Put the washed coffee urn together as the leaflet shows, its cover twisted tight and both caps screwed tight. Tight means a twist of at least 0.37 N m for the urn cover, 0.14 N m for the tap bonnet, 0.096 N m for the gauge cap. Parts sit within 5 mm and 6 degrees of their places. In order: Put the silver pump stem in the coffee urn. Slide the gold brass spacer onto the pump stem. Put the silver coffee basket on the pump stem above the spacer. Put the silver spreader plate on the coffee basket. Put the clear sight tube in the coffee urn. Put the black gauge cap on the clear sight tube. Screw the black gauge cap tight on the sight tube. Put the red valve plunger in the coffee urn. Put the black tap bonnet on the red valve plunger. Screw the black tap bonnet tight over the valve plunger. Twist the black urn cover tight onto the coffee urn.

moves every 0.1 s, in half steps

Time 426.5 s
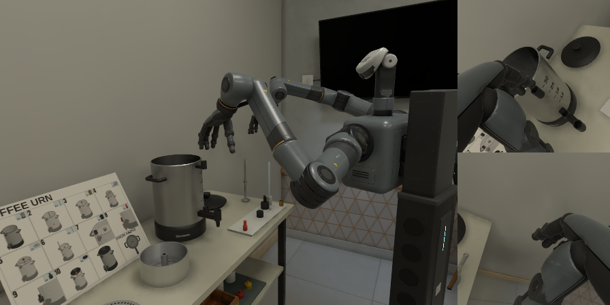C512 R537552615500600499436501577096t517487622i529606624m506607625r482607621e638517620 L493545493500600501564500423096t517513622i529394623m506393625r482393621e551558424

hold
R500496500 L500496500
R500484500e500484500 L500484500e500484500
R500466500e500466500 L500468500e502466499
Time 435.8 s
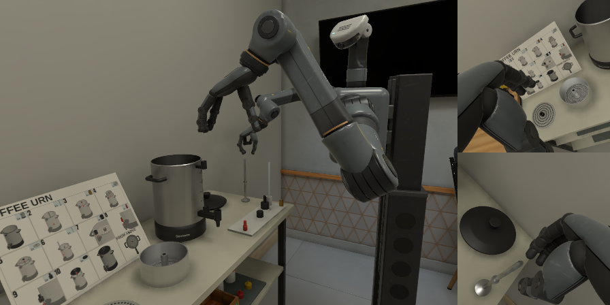C512 R522572604500600500406501534028t517524624i526569624m506569624r487540567e617503645 L502520423500600501595500468096t517513622i529394623m506393625r482393621e573546401

R497500499
R490502499
R482508497
R479520497
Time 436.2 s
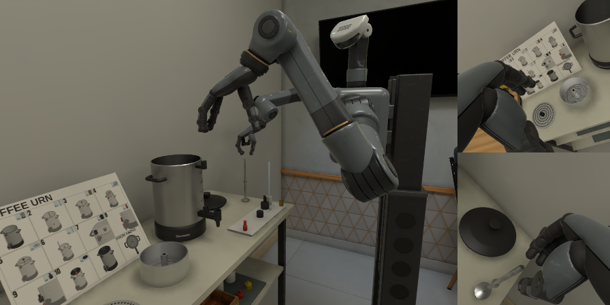C512 R519574604501600500406501534028t517524624i526569624m506569624r487540567e615504645 L502520423500600501595500468096t517513622i529394623m506393625r482393621e573546401

R481532496501500502500
R489540498
R497538499
R501526502
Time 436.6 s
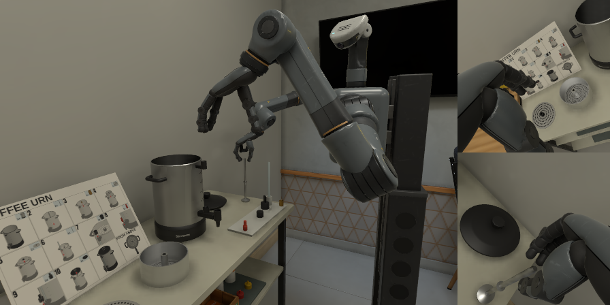C512 R517582603500600500406500534028t517524624i526569624m506569624r487540567e611508645 L502520423500600501595500468096t517513622i529394623m506393625r482393621e573546401

R501512502
hold
hold
Rt500503499i500499500m500499500
R500500500t500506499i500496500m500496500
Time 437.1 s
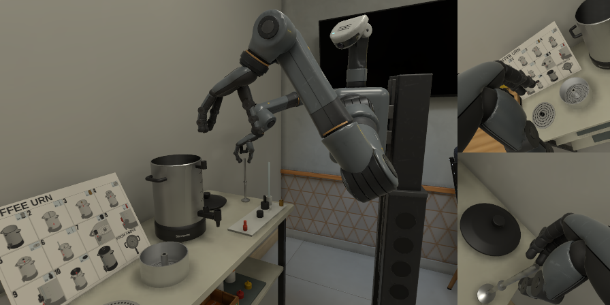C512 R517583603500600500406500534026t517526623i525568624m506569624r487540567e610509645 L502520423500600501595500468096t517513622i529394623m506393625r482393621e573546401

Rt500506500
Rt500503500i500496500m500496500
Rt500503500i500496500m500496500
Rt500503500i500496500m500496500
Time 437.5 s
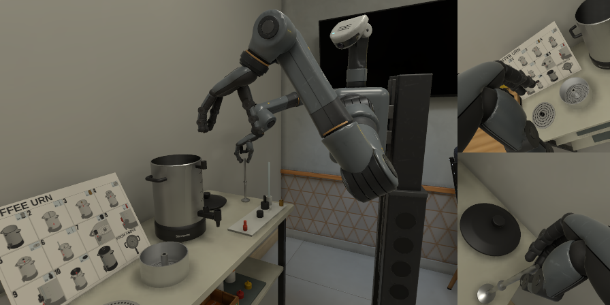C512 R517583603500600500406500534016t517531623i525563624m506563624r487540567e610509645 L502520423500600501595500468096t517513622i529394623m506393625r482393621e573546401

Ri500496500m500496500
Rt500503500i500496500m500496500
Rt500504500i500496500m500496500
Ri500496500m500496500
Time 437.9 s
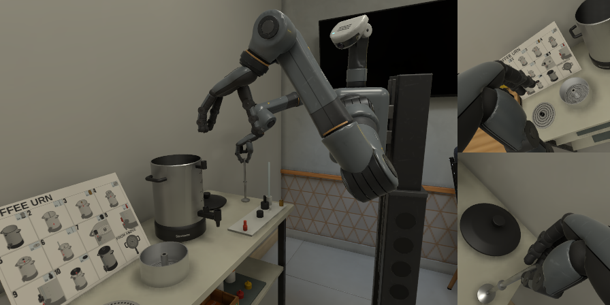C512 R517583603500600500406500534007t517534623i525558625m506558624r487540567e610509645 L502520423500600501595500468096t517513622i529394623m506393625r482393621e573546401

Rt500504500i500495500m500496500
Rt500504500i500495500m500496500
Rt500499500i500498500m500495500
Rt500501500m500498500
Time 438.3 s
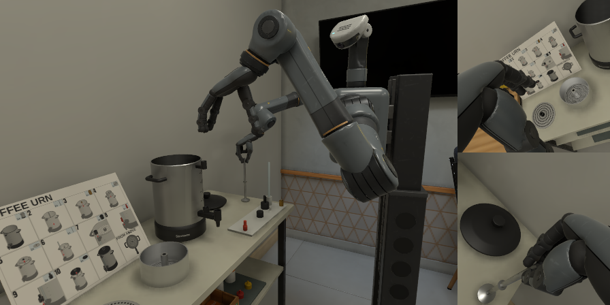C512 R517583603500600500406500534003t517535624i524555625m506554625r487540567e610509645 L502520423500600501595500468096t517513622i529394623m506393625r482393621e573546401

Rt500505498i500497499m500499499r500500499
Ri500498499m500501499r500500497
Rt500506498i500497499m500500499
R500494500m500498499r500500497
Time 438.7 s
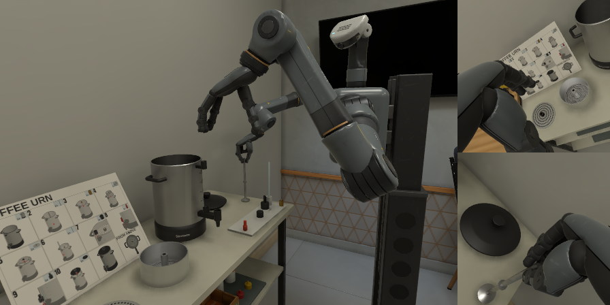C512 R517583603500600500406500534002t517537623i524555625m506555624r487540564e610509645 L502520423500600501595500468096t517513622i529394623m506393625r482393621e573546401

R500486500t501504499r500501498
R499470498r500501498
R497452492
R487428480
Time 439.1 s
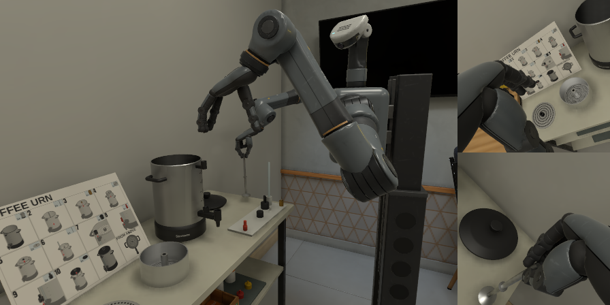C512 R516575602500600500406500535002t517537623i524555625m506555624r487541562e611507645 L502520423500600501595500468096t517513622i529394623m506393625r482393621e573546401

R476410463r500500499e470476490
R466402450t501505499i500497499e454474487
R459400443r500500499
R456402438r500500499
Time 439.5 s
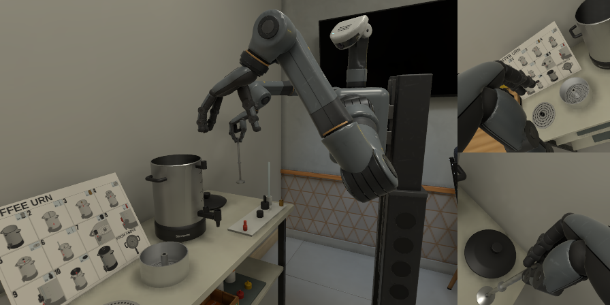C512 R508553591500600500406500534001t517537623i524555625m506555624r487541561e602502642 L502520423500600500595500468096t517513622i529394623m506393625r482393621e573546401

R454406435500498500500
R453408433
R450410432499498503500
R449412431
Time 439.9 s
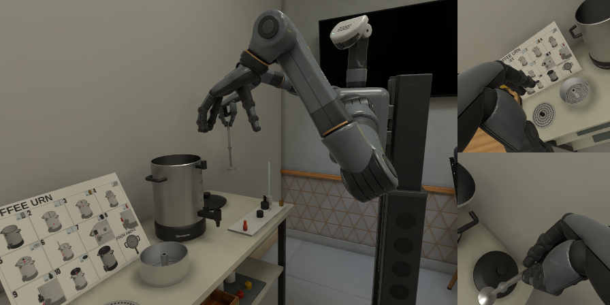C512 R497533577499600500406499533001t517537623i524555625m506555624r487541560e585497634 L502520423500600500595500468096t517513622i529394623m506393625r482393621e573546401

R449414431499498503500
R446416430
R442418428499498503500
R438424425499496503500
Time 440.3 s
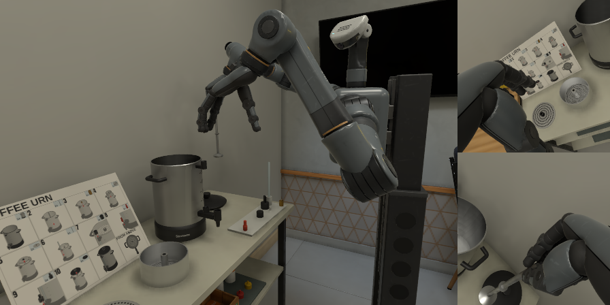C512 R485515561498600499405499531001t517537623i524555625m506555624r487541560e570489619 L502520423500600500595500468096t517513622i529394623m506393625r482393621e573546401

R435432423
R428444420499498503500
R421460417
R417490418499498506500
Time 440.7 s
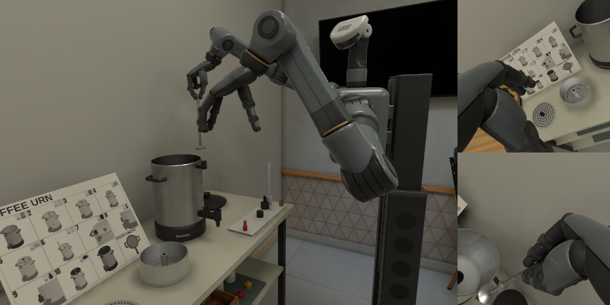C512 R469504543498600499405499530001t517537623i524555625m506555624r487541560e558483595 L502520423500600500595500468096t517513622i529394623m506393625r482393621e573546401

R416520420
R422554433499498503500
R432582446499498503500
R450604463
